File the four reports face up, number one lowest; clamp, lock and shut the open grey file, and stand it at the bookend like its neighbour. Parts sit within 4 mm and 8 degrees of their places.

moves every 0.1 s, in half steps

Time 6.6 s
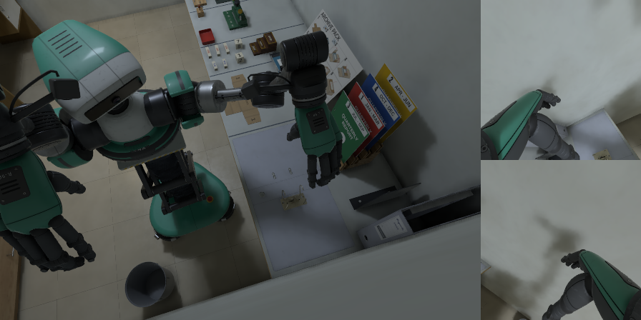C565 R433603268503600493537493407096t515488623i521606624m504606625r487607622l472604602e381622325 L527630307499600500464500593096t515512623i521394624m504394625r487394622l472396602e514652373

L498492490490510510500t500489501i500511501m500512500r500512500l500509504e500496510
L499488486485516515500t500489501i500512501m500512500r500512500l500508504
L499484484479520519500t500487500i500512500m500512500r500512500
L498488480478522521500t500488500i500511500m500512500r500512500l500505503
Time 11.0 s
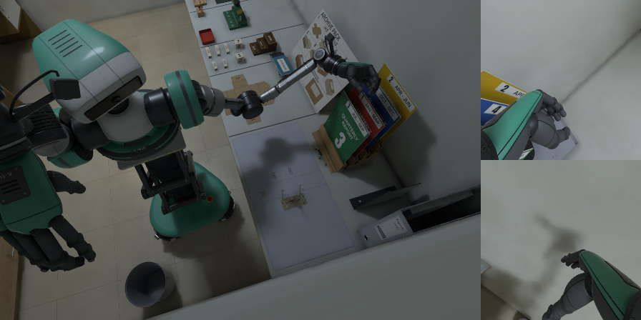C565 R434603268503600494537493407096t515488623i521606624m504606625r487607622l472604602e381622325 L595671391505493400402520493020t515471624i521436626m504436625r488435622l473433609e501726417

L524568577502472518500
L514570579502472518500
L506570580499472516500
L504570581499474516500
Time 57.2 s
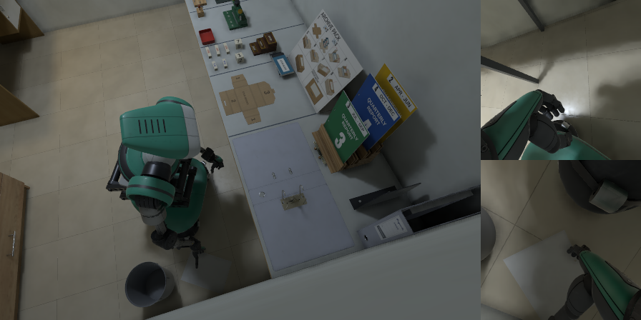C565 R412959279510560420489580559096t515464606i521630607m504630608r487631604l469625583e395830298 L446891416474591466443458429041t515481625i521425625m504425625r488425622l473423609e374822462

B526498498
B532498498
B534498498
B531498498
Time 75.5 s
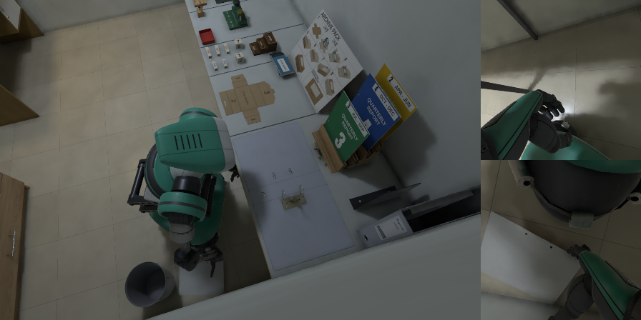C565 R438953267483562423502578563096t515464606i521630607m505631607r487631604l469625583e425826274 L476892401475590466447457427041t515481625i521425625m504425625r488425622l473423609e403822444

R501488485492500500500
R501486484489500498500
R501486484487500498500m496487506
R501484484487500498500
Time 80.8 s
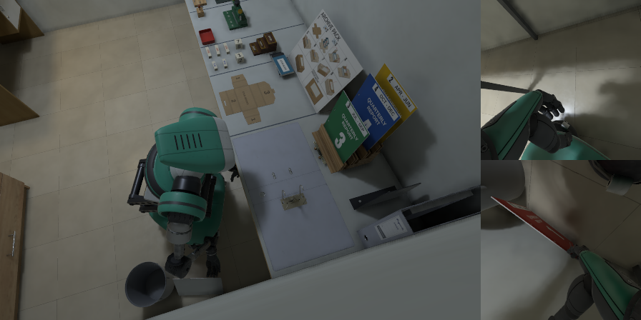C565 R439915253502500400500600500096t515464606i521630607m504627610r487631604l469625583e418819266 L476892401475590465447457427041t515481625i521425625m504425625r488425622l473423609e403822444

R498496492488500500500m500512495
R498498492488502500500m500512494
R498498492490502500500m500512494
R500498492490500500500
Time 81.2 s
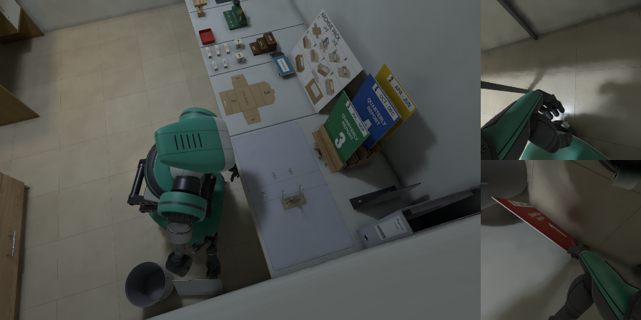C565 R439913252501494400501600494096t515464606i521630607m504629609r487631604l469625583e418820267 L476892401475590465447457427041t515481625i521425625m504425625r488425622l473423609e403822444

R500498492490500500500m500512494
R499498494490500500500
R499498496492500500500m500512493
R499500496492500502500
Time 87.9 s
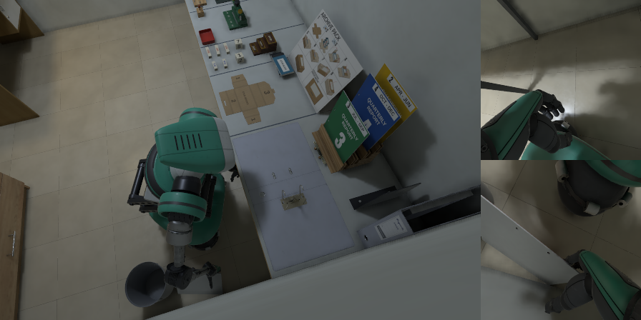C565 R439941251501574432498568574081t516504627i521593628m504607624r488601622l472604602e421808255 L476891401475590466447457427041t515481625i521425625m504425625r488425622l473423609e403822444

Rt500497500i500503499m500500501
Rt500498500i500505499
Rt500501500i500504499m499500500
Rt500503500i500502499m500499500
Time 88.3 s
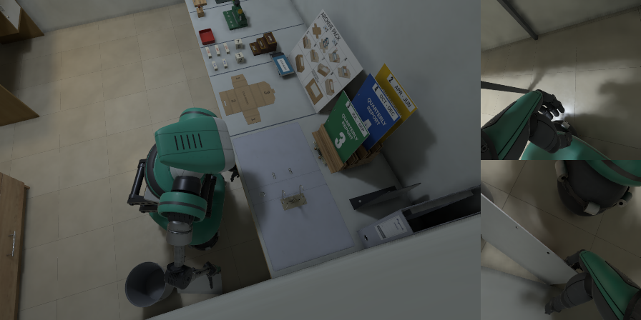C565 R439941251501574432498568574083t515502627i521593628m504607625r488600621l472604602e422808255 L476892401475590466447457427041t515481625i521425625m504425625r488425622l473423609e403822444

Rt500504500i500501499
Rt500504500i500501499m500499500l500499500
Rt500504501i500501499m500498500
Rt500505500i500501499l500501499
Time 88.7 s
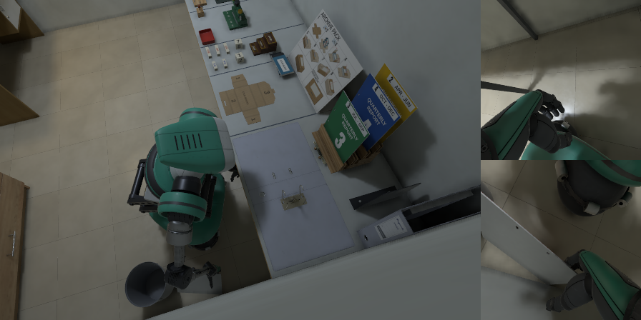C565 R439941251501574432498568574075t515507627i521589628m504606625r488600621l472603603e422808255 L476892401475590466447457427041t515481625i521425625m504425625r488425622l473423609e403822444

Rt500506500i500500499m500497501r500498500l499504498
Rt500506500i500501499
Rt500505500i500501499m500497501
Rt500505499i500501498l500498501
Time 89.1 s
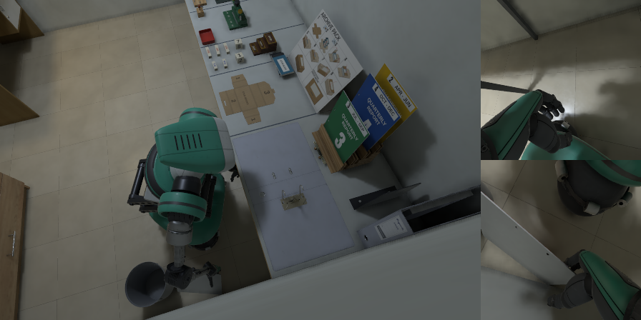C565 R439941251501574432498568573065t515514627i520585629m504603625r488598621l471607601e422808255 L476892401475590466447457427041t515481625i521425625m504425625r488425622l473423609e403822444

Rt500505499i500501498m500498500
Rt500505499i500499498m500498500
Rt501507498i500496498m500495500r500496500l500501499
Rt501509497i500493499m500493500r500494500
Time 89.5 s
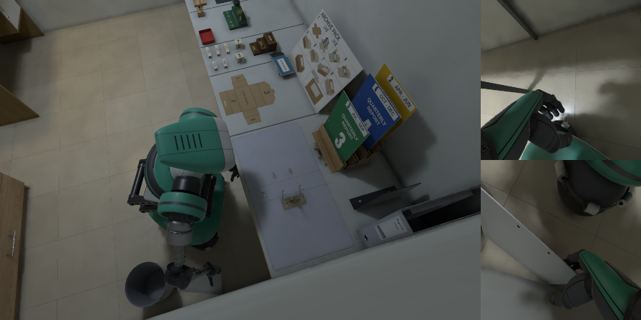C565 R439941251501574432498568574057t516520626i520585627m504600626r488597621l472605602e422808255 L476892401475590466447457427041t515481625i521425625m504425625r488425622l473423609e403822444

Rt499487499i501502499m500487500r500490500l500491505
Rt499478500i501511499m500495500r500498500
Rt499476500i501516498m500501500r500503500l501490505
Ri500513498l501497502
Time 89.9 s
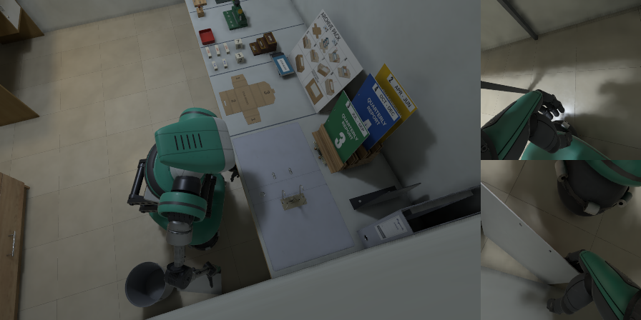C565 R439941251501574432499568574072t515505625i521593625m504592626r488592622l472596606e422808255 L476892401475590466447457427041t515481625i521425625m504425625r488425622l473423609e403822444

hold
Ri500499501
Ri500496501
hold
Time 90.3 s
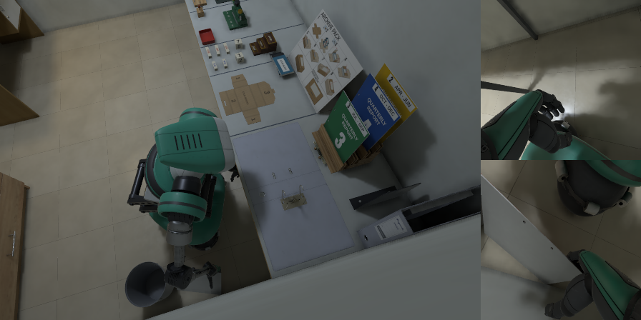C565 R439941251501574432498568574082t515499624i521597625m504595626r488595621l472596607e422808255 L476892401475590466447457427041t515481625i521425625m504425625r488425622l473423609e403822444

hold
R500500502502502500500t500503500m500497500r500496500l500496502
R501502504t500505500m500495500r500495500l500493502
R499504504504502499500r500495500
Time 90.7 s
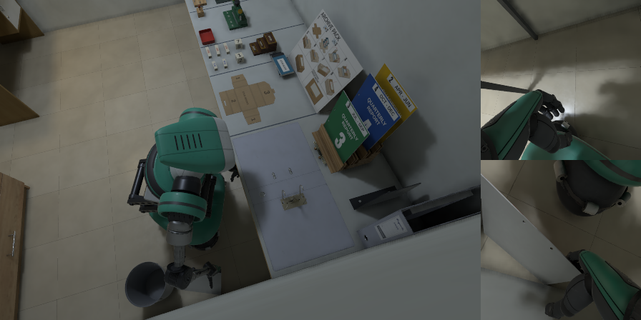C565 R439941251501574433499567574077t515502624i521595625m504593626r488592621l472592608e422808255 L476891401475590466447457427041t515481625i521425625m504425625r488425622l473423609e403822444

R499504506t500505500m500493500r500495500
R499504504502502500500t500505500i500499500m500495500r500495500l500496501
R501504504502502502500m500501500r500495500l500494500
R501504504504502501500t500504500r500495500
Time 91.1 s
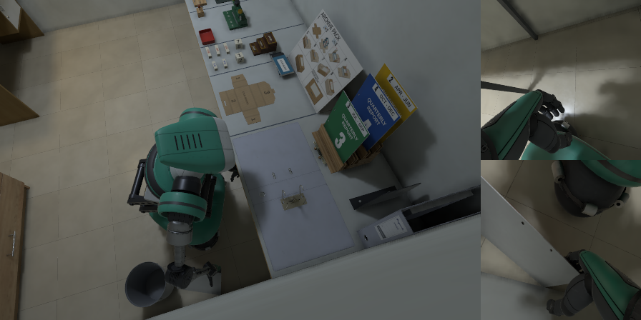C565 R439942252499576434500566576069t515507624i521594625m504588626r488586621l472586609e422809255 L476892401475590466447457427041t515481625i521425625m504425625r488425622l473423609e403822444

R501504506t500506500r500495500l500495500
R499504506502502500500t500504500r500501500l500496500
R499504504502502500500t500506500l500494500
R499504504504502499500
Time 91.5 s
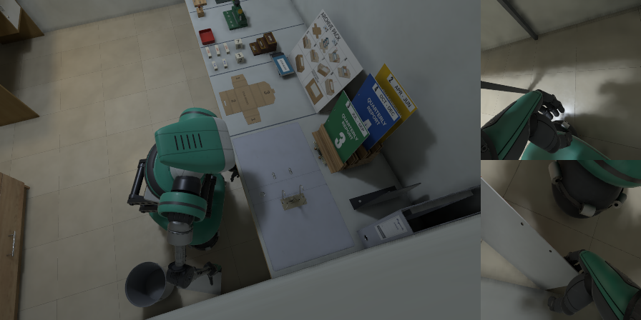C565 R439943254499577436501564577065t515512624i521594625m504591626r488585621l472580609e423810256 L476891401475590466447457427041t515481625i521425625m504425625r488425622l473423609e403822444

R501504504t500506500l500501500
R501504504502502500500t500509500
R499504506502502500500t500509499i500492501m500497500r500499500l500510500
R499504506504502499500t502524494i499482500m500491499r500496500l500507500
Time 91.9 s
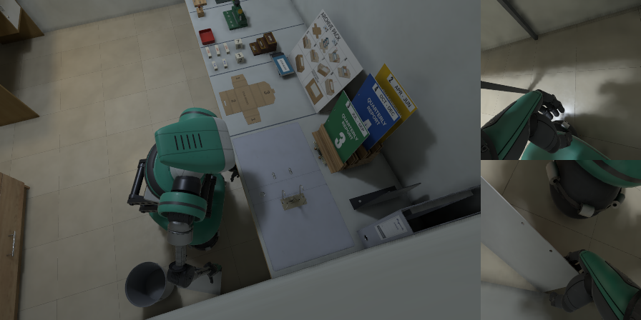C565 R439944255498578438502562578056t515521624i521593625m504591626r488586621l472582609e423810256 L476892401475590466447457427041t515481625i521425625m504425625r488425622l473423609e403822444

R501504504t503530490i499477499m500487498r500495500l500503500
R501504504502502500500t504538483i499474496m500485497r500493500l500496501
R501504506502502500500t503525487i500481497m500489498r500493499
R501504504504502499500t501512494i500489498r500498500
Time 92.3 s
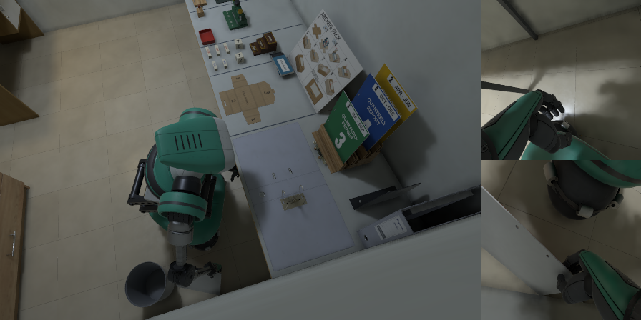C565 R439945256498579439504561579001t519555612i520569624m504575623r488579621l472584610e424811257 L476892401475590466447457427041t515481625i521425625m504425625r488425622l473423609e403822444

R501502504t501507497i500488497m500496500r500504500
Rm500498500
R498500500t502518490i500477492m500487498r500493499
Rt502519489m500487498r500493499
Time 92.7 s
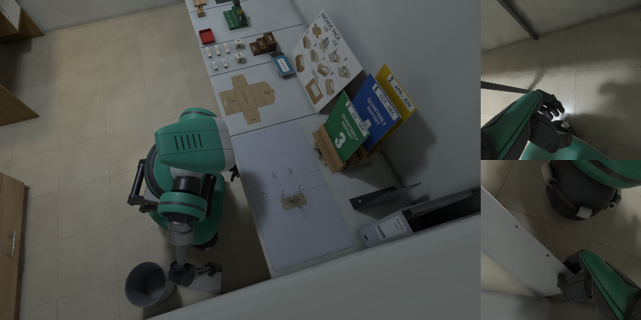C565 R439946256498580440504560580000t519556613i521568624m504569623r488580621l472583610e424811257 L476891401475590466447457427041t515481625i521425625m504425625r488425622l473423609e403822444

Ri499475491m500488498r500493499
Rt503521486i499474490m501489497r500494500
Rm501488496
Rt503522485i500473490r500495500
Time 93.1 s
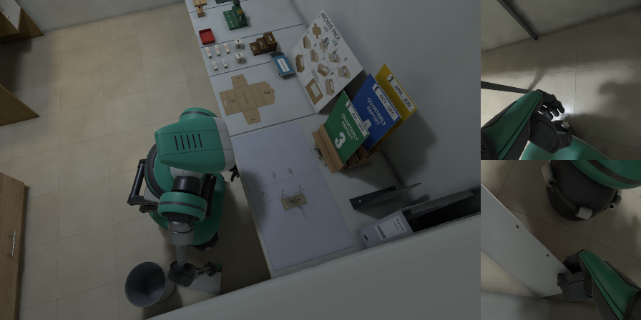C565 R439946257498581441504559580000t519557615i522568625m504567624r488570621l472583610e424811257 L476891401475590466447457427041t515481625i521425625m504425625r488425622l473423609e403822444

Rt502522484i498473489r500495499
hold
Rt502522483i498472488m500487495r500496500
hold
hold
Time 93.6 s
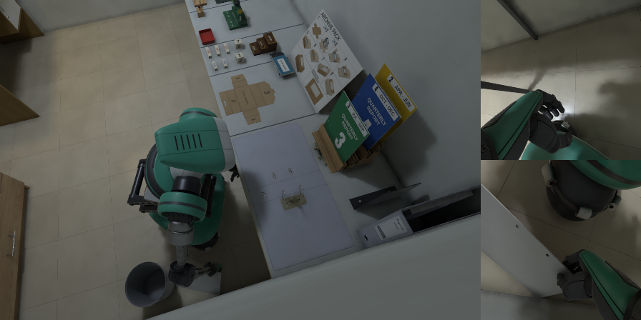C565 R439946257498581441504559581000t520557615i524568625m504567624r488567621l472583610e425811257 L476892401475590466447457427041t515481625i521425625m504425625r488425622l473423609e403822444

Rt502523483m500487495r500496499
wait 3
R500500498t500519487i495476491m500489496r500497500
Rt499514491i495479493m500491497l500501500
Rt498511494i495481494r500498500
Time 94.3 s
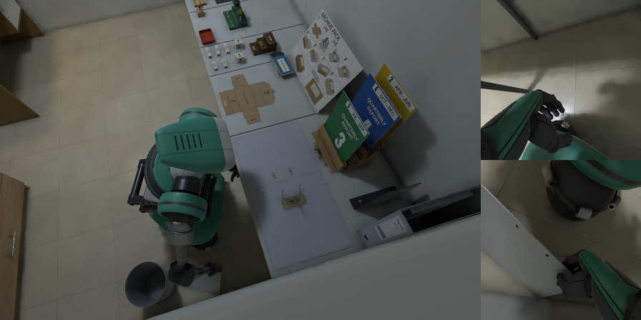C565 R439946257498581441504559580000t519556616i522568625m504567624r487566621l472583610e424811257 L476892401475590466447457427041t515481625i521425625m504425625r488425622l473423609e403822444

Rt498509495i498482494m501492498r501497500
Rt499508496i499484495m501493498l501501500
R502502500t499507496i500485495m501494498r500498500
R500504500t499506497i499486496l500501500
R500504502l500501500
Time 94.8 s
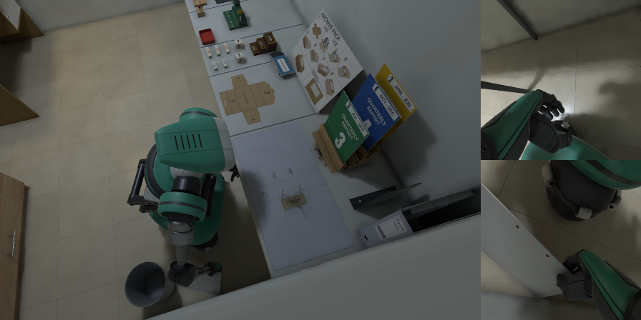C565 R439946257498580441504559580000t519555616i521567625m504566624r488565622l473585610e424812257 L476892401475590466447457427041t515481625i521425625m504425625r488425622l473423609e403822444

R500504502t499507497r500498499
Rt499509496l500501500
R500504502
R500504502
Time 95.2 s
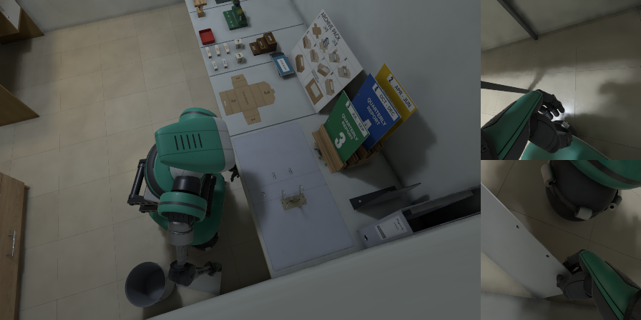C565 R439947258498580440504560580000t518554617i520567625m504566624r488565621l472586610e424812258 L476892401475590466447457427041t515481625i521425625m504425625r488425622l473423609e403822444

hold
Rt499507497i500489497m500496499r501500500l500501500
Rt499506497
Ri500490497l500501500
Rt499505497l500502499
hold
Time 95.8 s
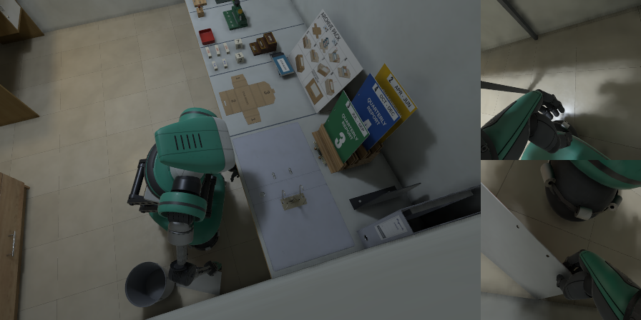C565 R439947258498580440504560580000t518554618i520567625m504566625r488565621l473587610e424812258 L476892401475590466447457427041t515481625i521425625m504425625r488425622l473423609e403822444

Ri500491497m500497499r499500500
Ri500491498r499498500
hold
Rt500507496i500490497
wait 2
Rt500504498i500495499m500498499l500502500
Rt500500501i500500501m500500501r500501500l500501500
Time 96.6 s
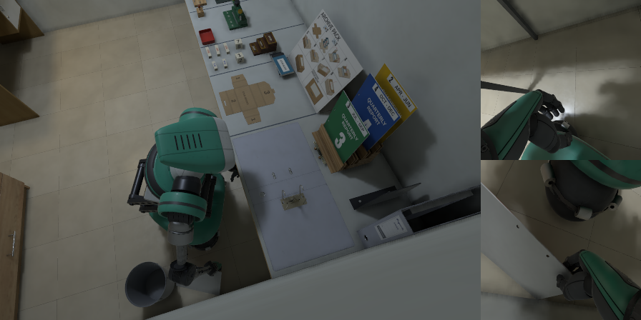C565 R439947258498580440504560580000t518554617i521567625m504566624r487565622l473586610e424812258 L476892401475590466447457427041t515481625i521425625m504425625r488425622l473423609e403822444

Rt500499500i500501500m500501500
Rt500498500i500501500m500502500r500502500l500501500
Rt500498500i500502500m500502500r500502500l500502499
Rt500497500i500503500m500503500r500503500l500503499
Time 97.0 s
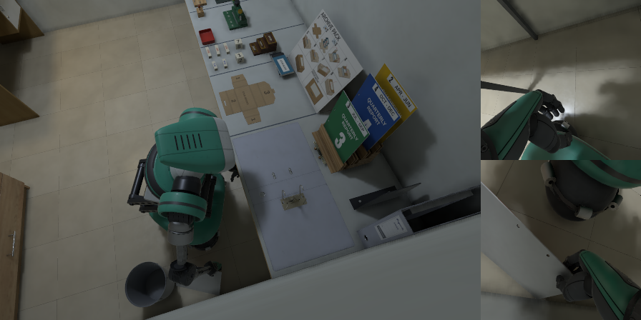C565 R439947258498580440504560580002t518552618i521569626m504568625r487567622l473587610e424812258 L476892401475590466447457427041t515481625i521425625m504425625r488425622l473423609e403822444

Rr500502500l500502499
Ri500502499l500501500
Rl500499500
Rl500498500
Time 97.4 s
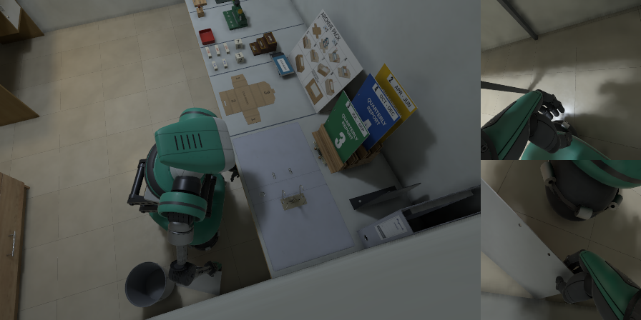C565 R439947258498580440504560580007t518550618i521572625m504571625r487569622l473587610e424813258 L476891401475590466447457427041t515481625i521425625m504425625r488425622l473423609e403822444

Ri500499500l500497501
R500498500l500497501
Rl500496500
R500498498l500498500
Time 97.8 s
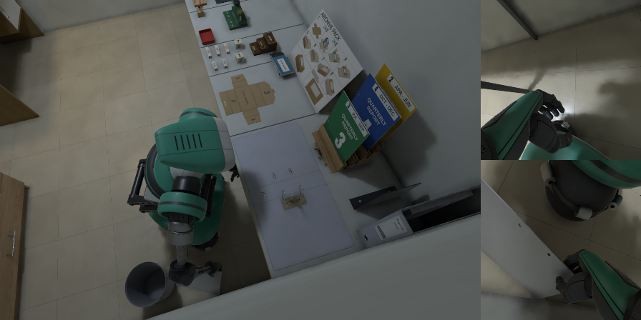C565 R439947258497580440504560580007t518550618i521572625m504571625r487569622l473582611e424812258 L476891401475590466447457427041t515481625i521425625m504425625r488425622l473423609e403822444

Rl500498500
Rl500496500
Rl500496500
Rl500496500
Rl500495500
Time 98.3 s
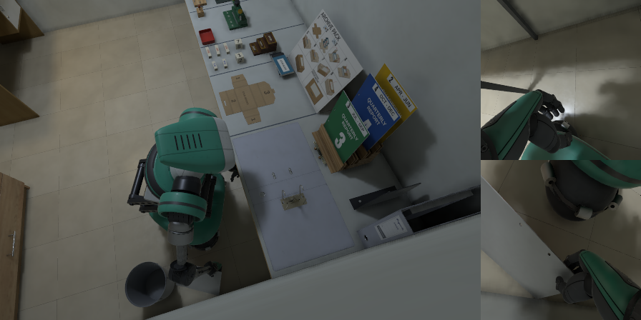C565 R439947257497580440504560580007t518550618i521572625m504571625r487569622l473577611e424812258 L476892401475590466447457427041t515481625i521425625m504425625r488425622l473423609e403822444

Rl501494500
Ri499499501l501494499
Rl501495499
Ri499498500l500495499
Rl500496500
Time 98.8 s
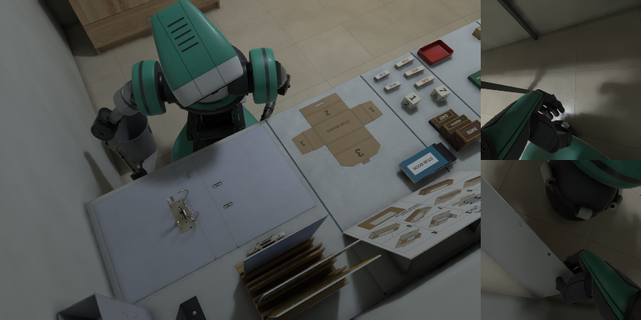C562 R349920433441580490579560512007t518550618i520572626m504571625r487569622l474569610e347785447 L498864425461590518418457538041t515481625i521425625m504425625r488425622l473423609e525795505

Rl500497500
Rm500499500
Ri501499500m500497500
R498498500t499486504i501505500m500502500r500504500l500505500
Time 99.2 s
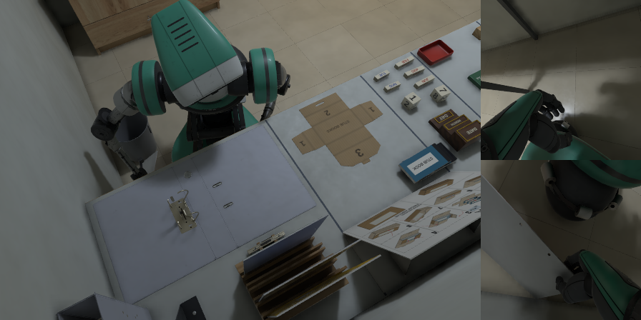C562 R349920433441580490579560512006t518550618i520571625m504570625r487569622l473566610e347785447 L498864425461590518418457538041t515481625i521425625m504425625r488425622l473423609e525795505

R496496500t498474506i501512500m500509500r500510500l499512500
R496496500t498470506i501515500m500513501r500511500l500514500
R496496500t498477503i500510500m500512500r500508500l499512499
R494494500t499486501i500502500m500508500l500506499
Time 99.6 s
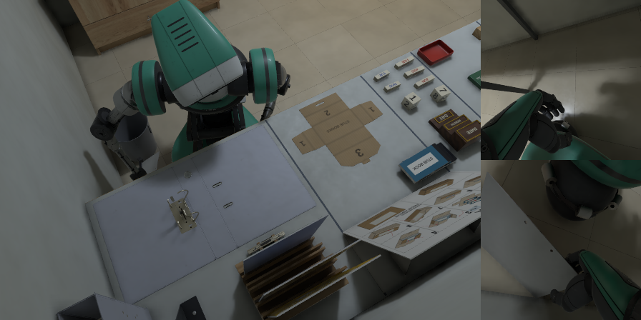C562 R349919433441580490579560512047t516521624i521585626m504582626r487580622l473580610e346785447 L498864425461590518418457538041t515481625i521425625m504425625r488425622l473423609e525795505

R494494498i500497500m500503499
R494496498t500496500m500498500l500501500
R494496498i500497500m500495500
R494496500i500497500
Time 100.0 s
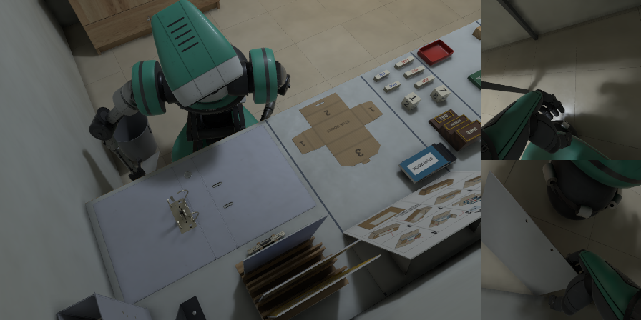C562 R347918433441580491579560512054t515514624i521583626m504583625r487581622l472583609e345784447 L498864425461590518418457538041t515481625i521425625m504425625r488425622l473423609e525795505

R496496500
R496496500
hold
hold
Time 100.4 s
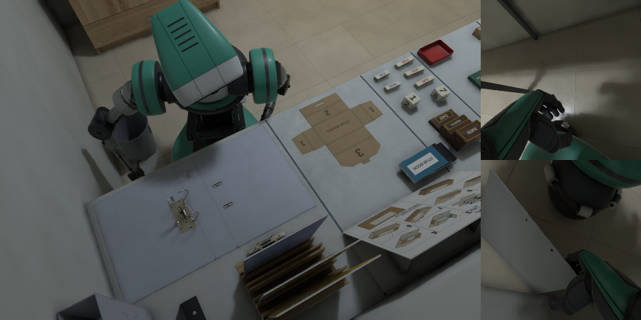C562 R346918433441580490579560512052t515514624i521581626m504580625r487581622l472583609e345783447 L498864425461590518418457538041t515481625i521425625m504425625r488425622l473423609e525795505

hold
Ri500498499
hold
hold
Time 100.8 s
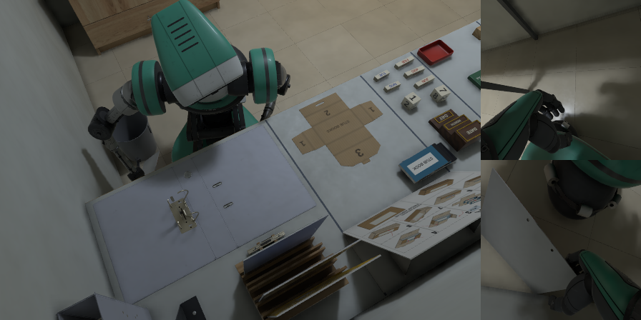C562 R346918433441580490579560512052t515514624i521580625m504580625r487581622l472583609e345783447 L498864425461590518418457538041t515481625i521425625m504425625r488425622l473423609e525795505

R502500500500502500500t500502500i500498500r500495500l500495500
R502500500500504500500t500510499i500495500m500497499r500494500l500494500
R502500500500506502500t501518497i500491499m500495499
R500498502502506502500t501521496i500489499m500494499
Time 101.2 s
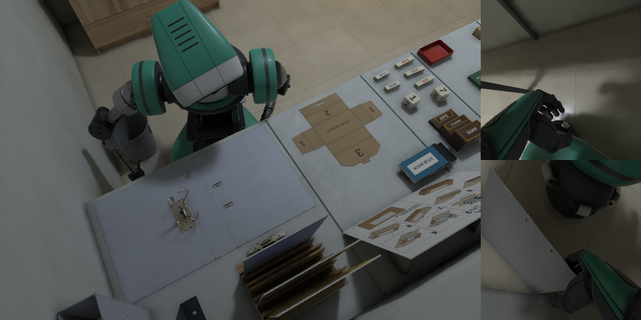C562 R347918433440580492579560510040t515522623i521577625m504578624r487576622l472577609e345783447 L498864425461590518418457538041t515481625i521425625m504425625r488425622l473423609e525795505

R502498502502506502500t500493501i500502501m500501501r500503500l500504500
R500500500500506502500t499488502i500504501m500500501r500502500l500502500
R502500500500504502500m500501501
R500500500500504502500i500501500
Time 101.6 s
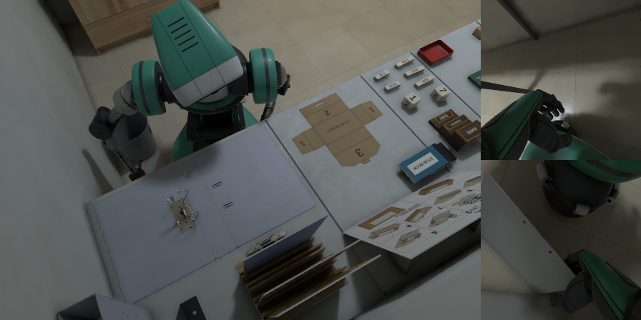C562 R347918433439579495579561507044t515518624i521578625m504577625r487577622l472579609e345784448 L498864425461590518418457538041t515481625i521425625m504425625r488425622l473423609e525795505

R502500500500506502500
R500500502500506502500
R500500500500506502500
R502500500500506502500t500502500i500501500m500498500r500498500l500498500
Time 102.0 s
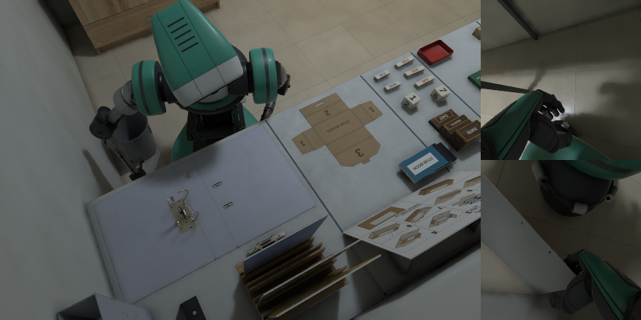C562 R347918433438578498578562504045t515517624i521578625m504576625r487577622l472579609e346784448 L498864425461590518418457538041t515481625i521425625m504425625r488425622l473423609e525795505

R502500500502506502500t501507500i500496500r500495500l500495500
R502500500502504502500t501517497i500491499m500495499r500495500
R500500500500504502500t502525494i499486498m500493498
R500500502500506502500t500495501i500499500m501500500r500502500l500502500
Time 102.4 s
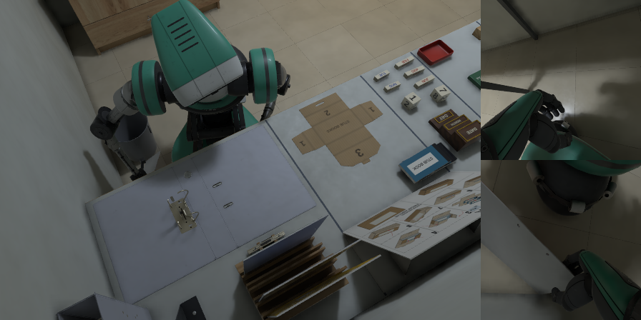C562 R347918433436577501577564501024t516532622i521571625m504572625r487572622l472574609e346785448 L498864425461590518418457538041t515481625i521425625m504425625r488425622l473423609e525795505

R502498500500506502500m500502501
R502498500500506502500t499485503i501505501m500502501r500501500l500501500
R502500500500506502500t499495501r500499500l500499500
R500502500500504502500m500499500
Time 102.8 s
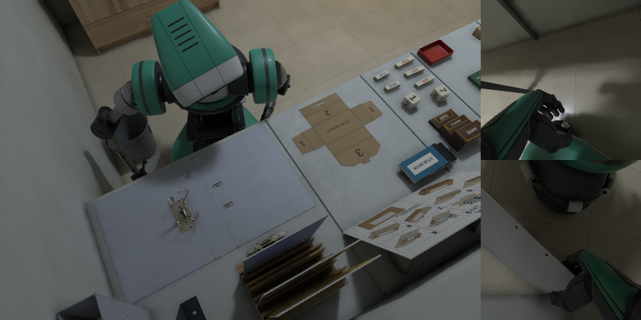C562 R348918434435576504576565498038t515521624i521574625m504573625r487574622l472576609e347785449 L498864425461590518418457538041t515481625i521425625m504425625r488425622l473423609e525795505

R500500500500504502500i500498500
R500500500500506502500
hold
R502500500502502502500i499498500
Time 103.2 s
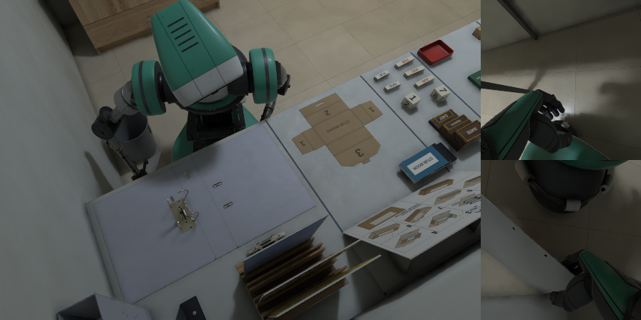C562 R348918434434575506575566496037t515521625i521573626m504573625r487573622l472575609e347786449 L498864425461590518418457538041t515481625i521425625m504425625r488425622l473423609e525795505

hold
R500498500500502500500t500503500r500495500l500495500
Rt501510498i500495499m500498499r500494500l500494500
R500500500t501516496i500492498m500496499
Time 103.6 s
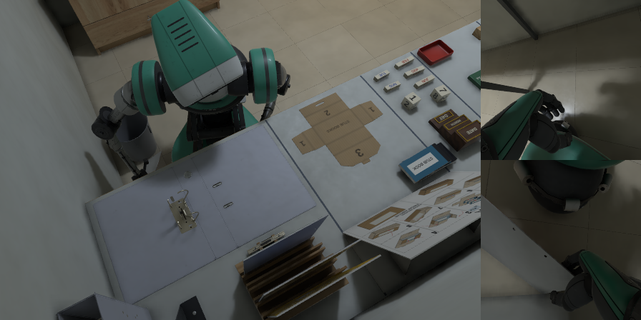C562 R348918434434575507575566495033t515524624i521572626m504572625r487570622l472571609e347786449 L498864425461590518418457538041t515481625i521425625m504425625r488425622l473423609e525795505

Rt500499500i500498500m500498500r500501500l501501500
R502500500
Ri501503501
hold
